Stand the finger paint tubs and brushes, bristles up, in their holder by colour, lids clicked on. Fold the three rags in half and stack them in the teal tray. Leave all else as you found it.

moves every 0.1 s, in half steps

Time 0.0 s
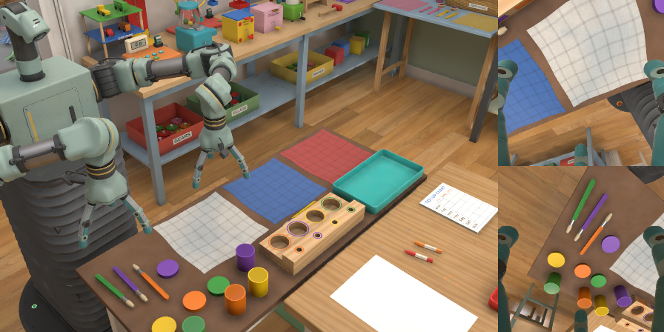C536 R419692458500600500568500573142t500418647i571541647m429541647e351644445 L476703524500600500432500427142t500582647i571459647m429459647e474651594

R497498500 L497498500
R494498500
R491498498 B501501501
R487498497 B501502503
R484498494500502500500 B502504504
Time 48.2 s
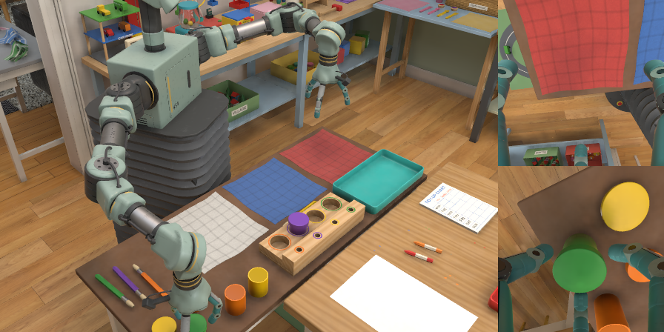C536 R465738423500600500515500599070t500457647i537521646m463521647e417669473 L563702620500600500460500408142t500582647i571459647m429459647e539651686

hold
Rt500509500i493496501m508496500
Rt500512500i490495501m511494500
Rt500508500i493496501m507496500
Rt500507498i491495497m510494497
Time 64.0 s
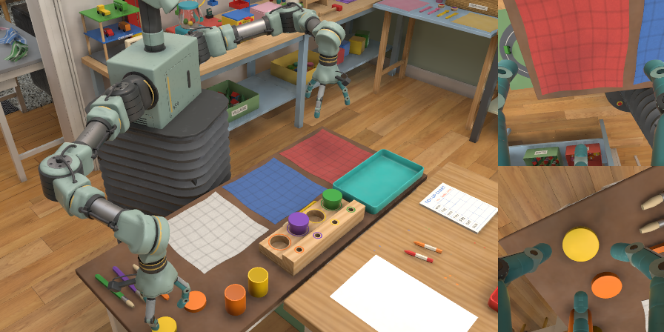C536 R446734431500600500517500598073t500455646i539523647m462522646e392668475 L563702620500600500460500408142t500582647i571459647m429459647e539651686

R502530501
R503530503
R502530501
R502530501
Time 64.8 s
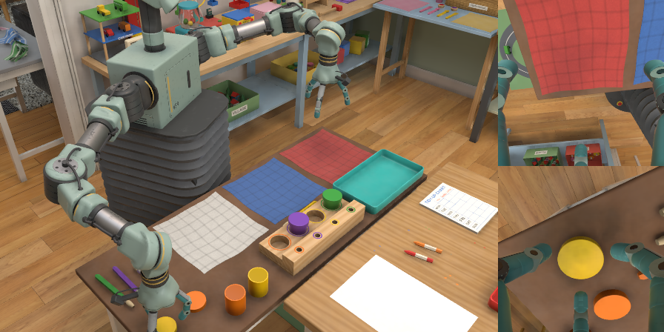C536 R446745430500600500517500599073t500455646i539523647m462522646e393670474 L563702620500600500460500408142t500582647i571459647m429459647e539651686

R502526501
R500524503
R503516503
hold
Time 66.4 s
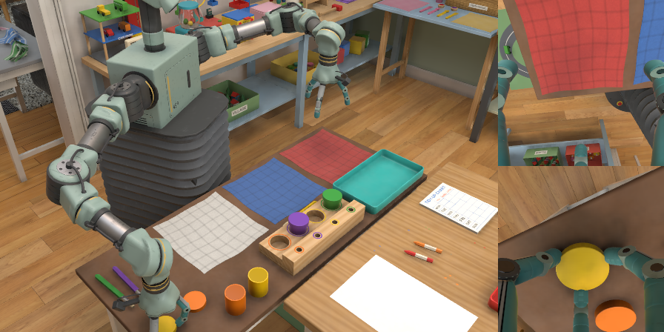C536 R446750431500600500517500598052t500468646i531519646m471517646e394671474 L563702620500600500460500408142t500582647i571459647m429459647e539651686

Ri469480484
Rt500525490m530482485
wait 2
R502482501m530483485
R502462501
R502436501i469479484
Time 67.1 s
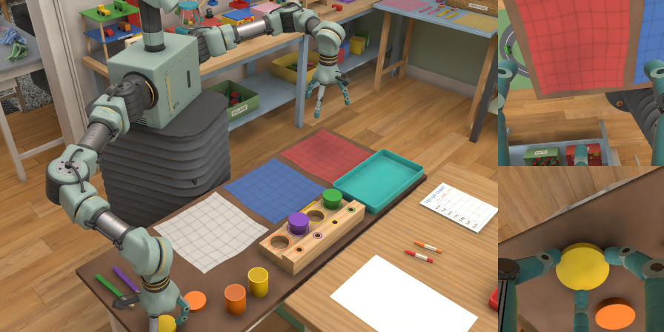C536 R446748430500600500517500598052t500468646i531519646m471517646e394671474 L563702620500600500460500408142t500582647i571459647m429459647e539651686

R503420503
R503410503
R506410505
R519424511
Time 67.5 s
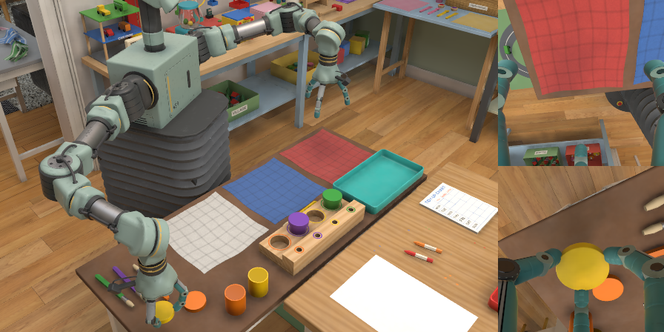C536 R446733431500600499517501598052t500468646i531518646m471518646e391668475 L563702620500600500460500408142t500582647i571459647m429459647e539651686

R537442519502500501500
R560466528
R576484537
R584496544
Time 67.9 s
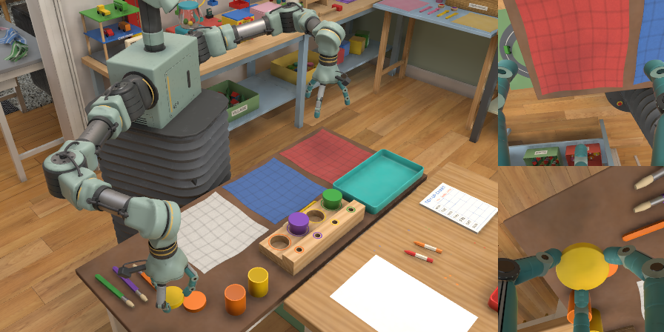C536 R452726434500600500517500599052t500468646i531518646m471518646e396665474 L563702620500600500460500408142t500582647i571459647m429459647e539651686

R588500545
R587500544e558490497
R588500545e562486499
R587500544e564490500
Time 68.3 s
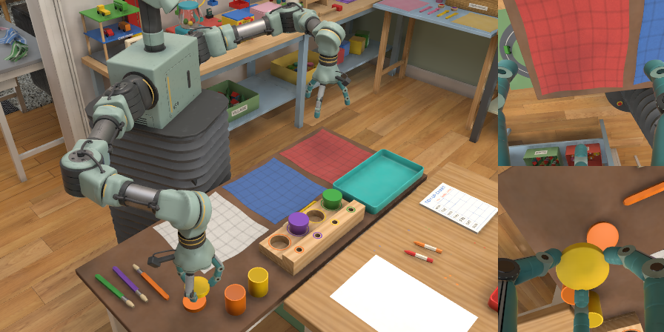C536 R467726441500600500517500598052t500468646i531518646m471518646e406663473 L563702620500600500460500408142t500582647i571459647m429459647e539651686

R587500544
R587500544
R587500544
R587500544
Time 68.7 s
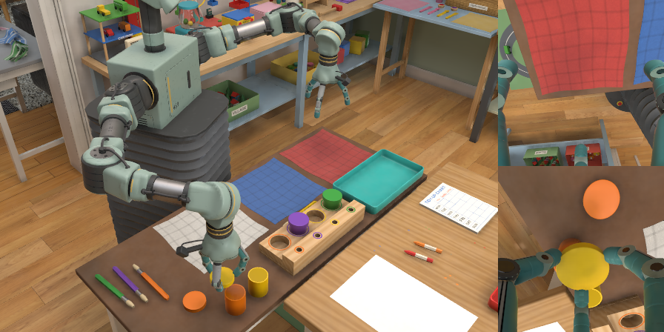C536 R483726449500600500517500598052t500468646i531518646m471518646e418662474 L563702620500600500460500408142t500582647i571459647m429459647e539651686

R587500544
R584500544
R578504541
R565510532
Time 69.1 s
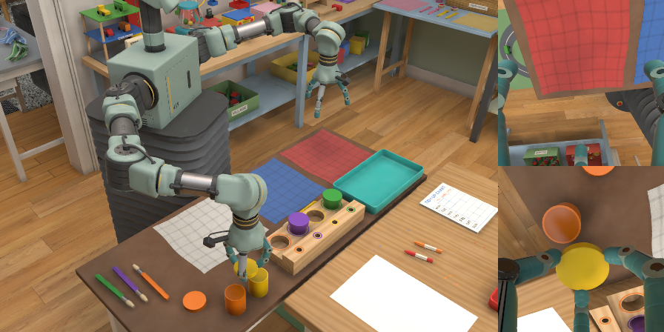C536 R497726456500600500517500598052t500468646i531518646m471518646e431662476 L563702620500600500460500408142t500582647i571459647m429459647e539651686

R546520524m529482485
R526524512
R515522507
R507516504
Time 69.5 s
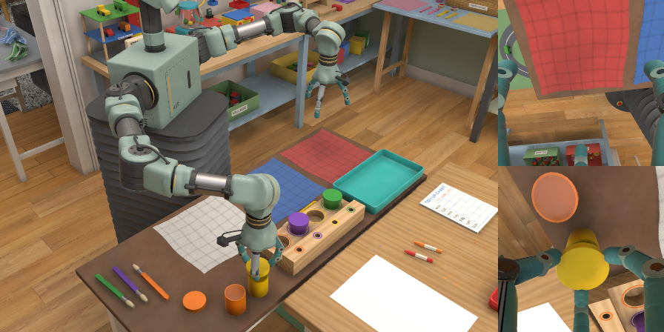C536 R503729459500600500517500599052t500468646i531518646m471517646e437664478 L563702620500600500460500408142t500582647i571459647m429459647e539651686

R503508503
hold
hold
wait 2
R502504501
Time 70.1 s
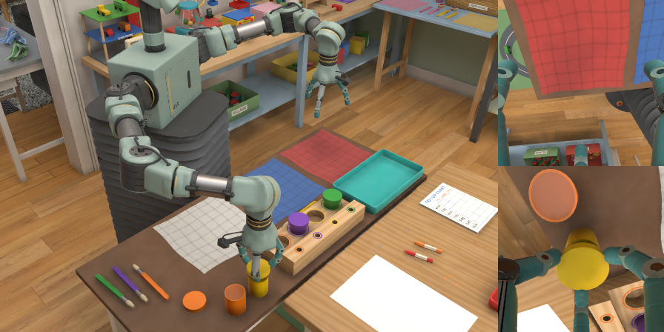C536 R503731459500600500517500598052t500468646i531518646m471517646e437665478 L563702620500600500460500408142t500582647i571459647m429459647e539651686

R502510501503500500500
R502514501
R503516500503500500500
R502516501503500500500
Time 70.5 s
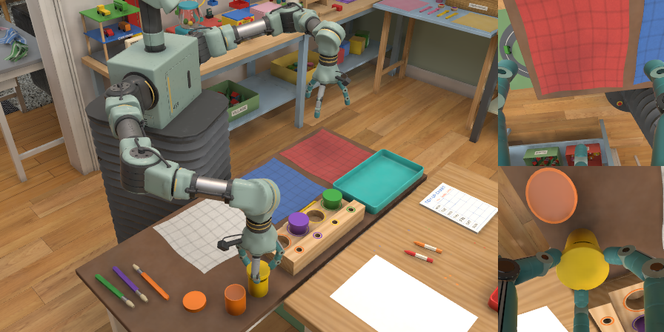C536 R503732459500600501517499598052t500468646i531518646m471517646e437666477 L563702620500600500460500408142t500582647i571459647m429459647e539651686

R502516501
R502512501503500500500
R502512501
R502512501
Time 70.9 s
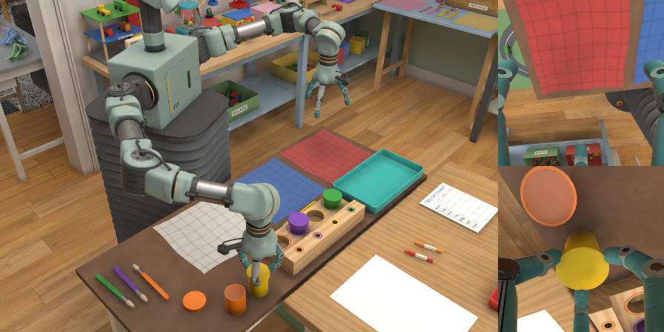C536 R503735459500600503517497598052t500468646i531518646m471517646e437667478 L563702620500600500460500408142t500582647i571459647m429459647e539651686

R502512501
R502512501
R502510501
R503512503
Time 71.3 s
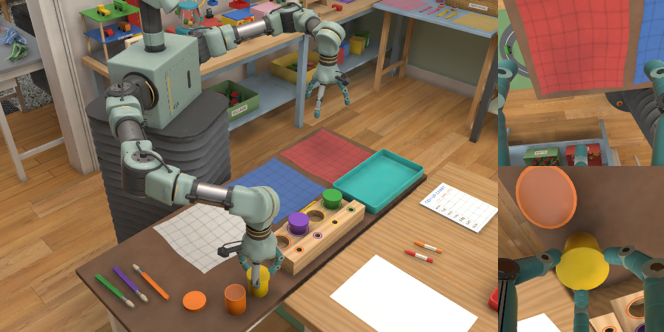C536 R503737459500600503517497598052t500468646i531518646m471517646e437668478 L563702620500600500460500408142t500582647i571459647m429459647e539651686

R503510503
R502514501
R502518501
R502520501
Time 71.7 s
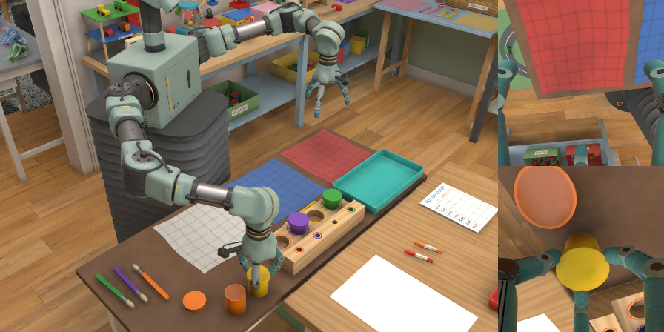C536 R503737459501600503517497598052t500468646i531518646m471517646e437669478 L563702620500600500460500408142t500582647i571459647m429459647e539651686

R502522501
hold
hold
R502516501t500526489i467481484m530482484
R502510501
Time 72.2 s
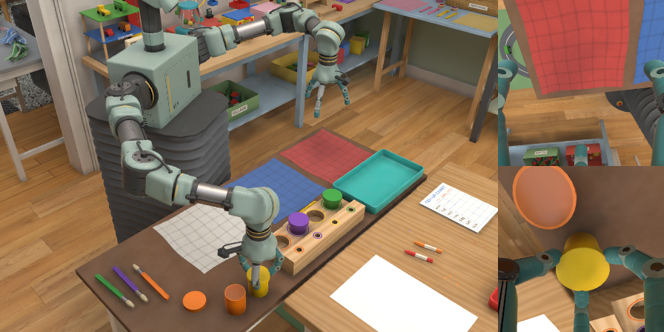C536 R503738459501600503518497598052t500468646i531518646m472518646e438669478 L563702620500600500460500408142t500582647i571459647m429459647e539651686

R502504501
R502498501
R502494501
R502488501
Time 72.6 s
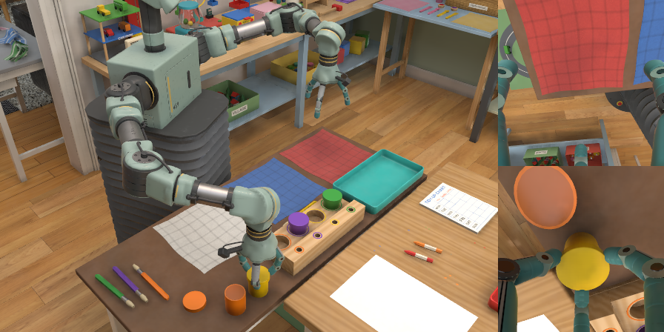C536 R503737459500600503517497598052t500468646i531519646m471518646e438668478 L563703619500600500460500408142t500582647i571459647m429459647e539651686

R502484501
R502482504
R502486504
hold
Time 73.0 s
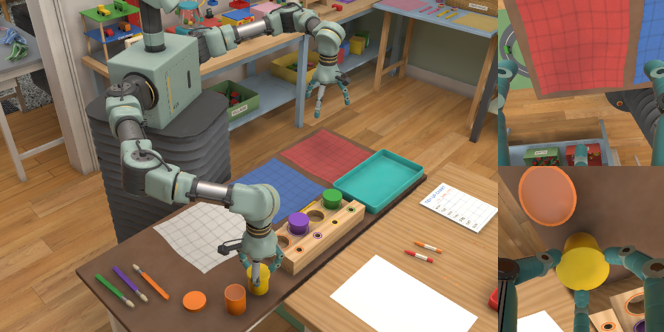C536 R503735459500600503517497598052t500468646i531519646m471518646e437667478 L563702620500600500460500408142t500582647i571459647m429459647e539651686

hold
hold
R502482501
R502460501
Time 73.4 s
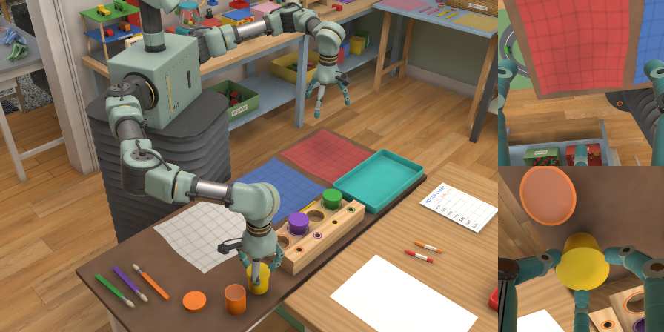C536 R503733459500600503517497598052t500468646i531519646m471518646e437667478 L563702620500600500460500408142t500582647i571459647m429459647e539651686

R502430501
R503412503
R509412514
R520422528
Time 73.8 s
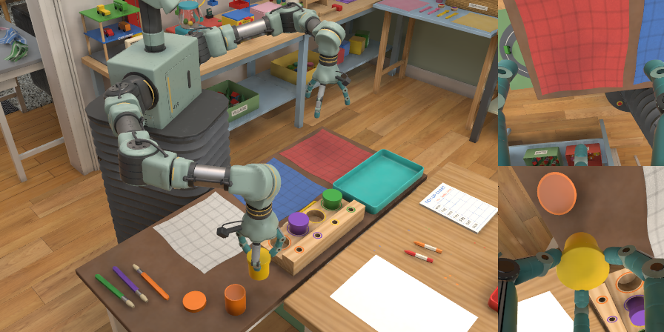C536 R504720460501600503517497598052t500468646i531519646m471518646e437660478 L563702620500600500460500408142t500582647i571459647m429459647e539651686

R538450551500502500500
R552472572
R561492588500504500500i467479483m531482484
R566498592
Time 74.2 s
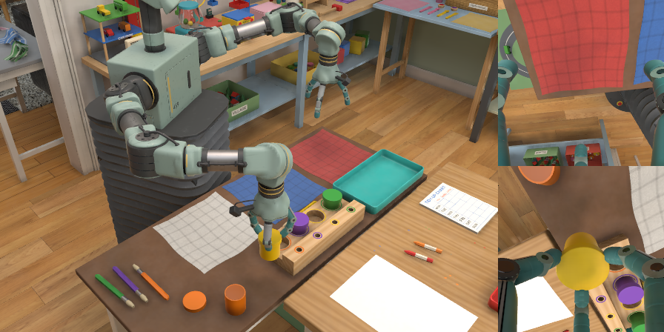C536 R512715472501600503519497598052t500468646i531518646m472518646e442657480 L563702620500600500460500408142t500582647i571459647m429459647e539651686

R567500593502506501500
R567500593
R565500593500506500500
R565500593500504500500
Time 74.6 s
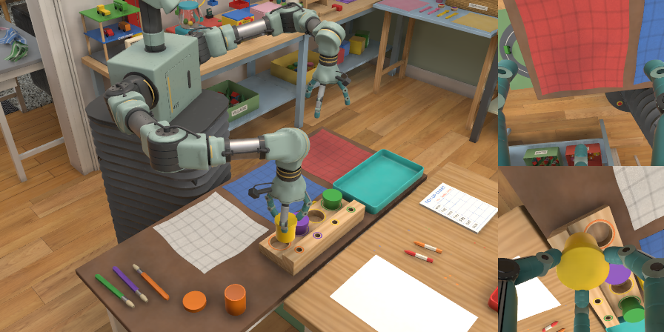C536 R522715486501600503521497598052t500468646i531518646m472518646e453657485 L563702620500600500460500408142t500582647i571459647m429459647e539651686

R565500593500504500500
R567500593500504500500
R567500593500504500500
R566500592500504500500
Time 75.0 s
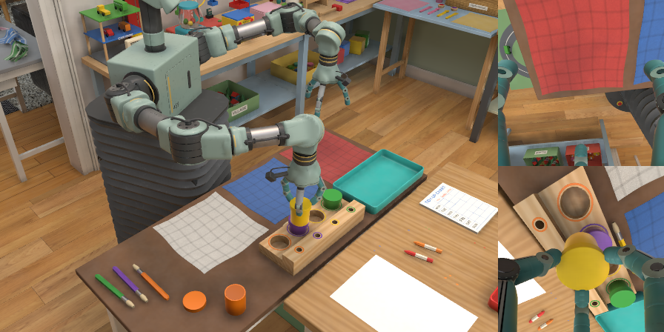C536 R533715501501600503524497597052t500468646i531518646m472518646e464657493 L563702620500600500460500408142t500582647i571459647m429459647e539651686

R566500592500504500500
R563502589500504500500
R555510580500504500500
R545522563
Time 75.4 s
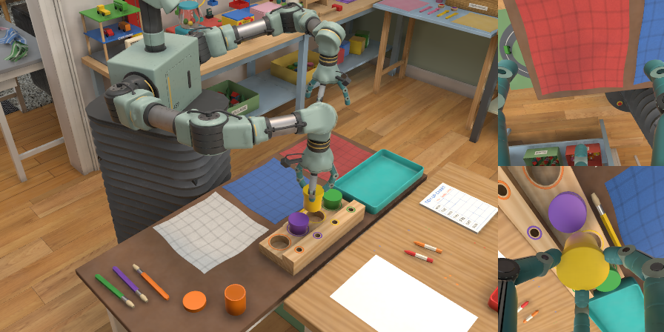C536 R543715517500600503526497596052t500468646i531518646m472518646e476658503 L563702620500600500460500408142t500582647i571459647m429459647e539651686

R530536542501502498500
R518546521
R508546509
R503536503
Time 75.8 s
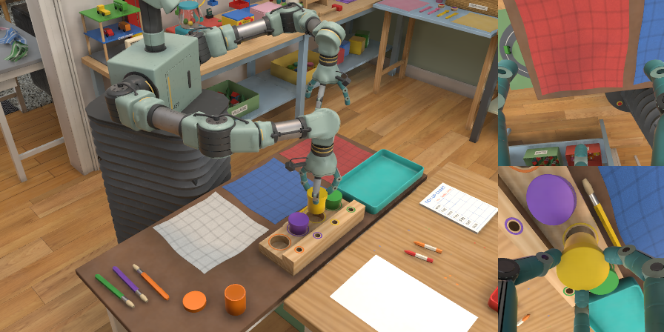C536 R547723522501600503527497596052t500468646i531518646m472518646e479662507 L563702619500600500460500408142t500582647i571459647m429459647e539651686

R502520501
hold
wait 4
R500502500
hold
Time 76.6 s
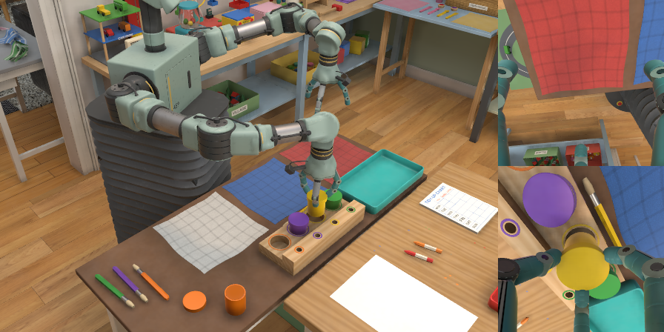C536 R547725522501600503527496596052t500468646i531518646m472518646e479664506 L563702620500600500460500408142t500582647i571459647m429459647e539651686

hold
hold
R504504501499500502500
R504508501
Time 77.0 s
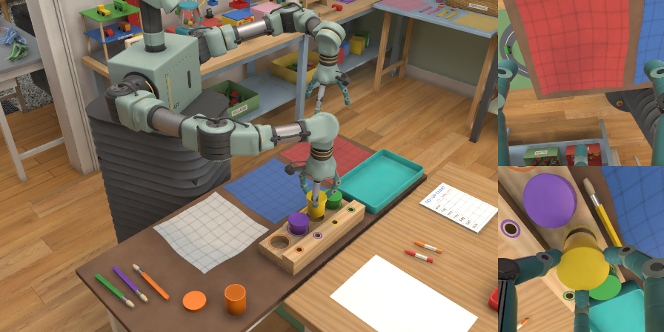C536 R547725522501600503527497596052t500468646i531518646m472518646e479664506 L563702620500600500460500408142t500582647i571459647m429459647e539651686

R504512501500500503500
R502514501500500503500
R502514501
R502514501
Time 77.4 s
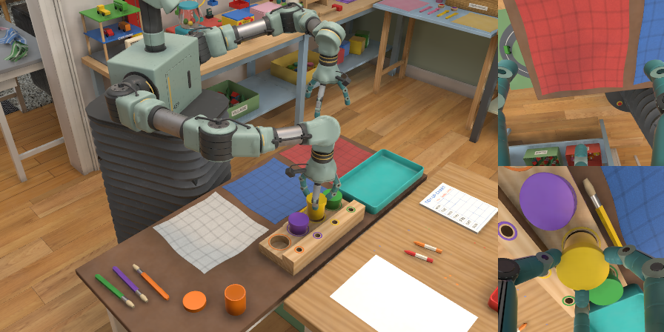C536 R547728522499600503527497596052t500468646i531518646m472518646e480665507 L563702620500600500460500408142t500582647i571459647m429459647e539651686

R502512501
R502512501
R503512503
R503512503
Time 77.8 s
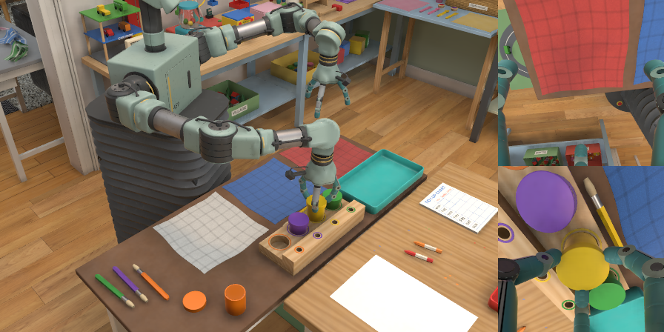C536 R547730522499600503527497596052t500468646i531518646m472518646e480667507 L563702620500600500460500408142t500582647i571459647m429459647e539651686

R503512503
R502514501
R502514501
R502514501
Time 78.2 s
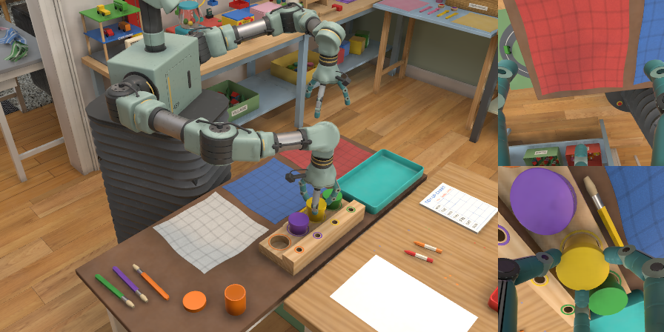C536 R547732522499600503527497596052t500468646i531518646m472518646e480668507 L563702620500600500460500408142t500582647i571459647m429459647e539651686

R502512501
R502512501
R502512501
R502512501
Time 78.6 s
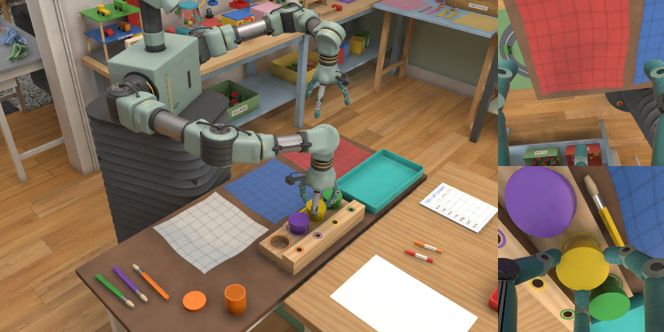C536 R547734522499600503527497596052t500468646i531518646m472518646e480670507 L563702620500600500460500408142t500582647i571459647m429459647e539651686

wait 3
R502500501
hold
Rt500520493i474484489m523485490
Rt500507498i491494497m508495497
Rt500499500i501500500m499500500
Rt500498500i502501500m499501500
Rt500497500i502501500m498502500
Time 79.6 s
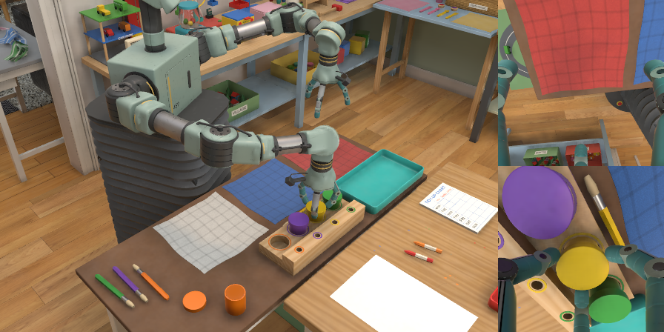C536 R547735522499600503527497596057t500465646i534519647m470519646e480670507 L563702620500600500460500408142t500582647i571459647m429459647e539651686

Rt500497500i503502500m497502500
Rt500491500i506504500m492504500
Rt500493500i504503500m494503500
Rt500495500i502501500m495501500
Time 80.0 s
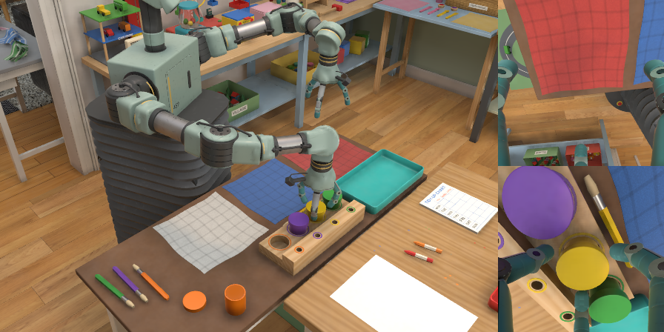C536 R547735522499600503527497596071t500457646i538522647m463522646e480670507 L563702620500600500460500408142t500582647i571459647m429459647e539651686

hold
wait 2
R502484501
R502464501
R498440496
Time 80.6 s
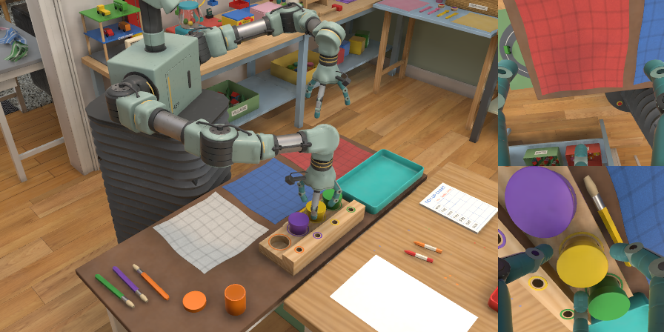C536 R547733522499600503527497596071t500457646i538522647m462522646e480669507 L563702620500600500460500408142t500582647i571459647m429459647e539651686

R488432489
R465444470
R441464449
R422486432
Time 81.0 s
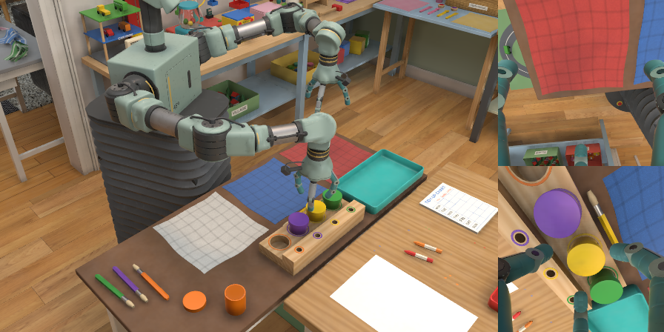C536 R542723518500600503527497596071t500457646i538522647m462522646e475663502 L563702620500600500460500408142t500582647i571459647m429459647e539651686

R413496424499500502500
R408500423
R408500423
R407498424
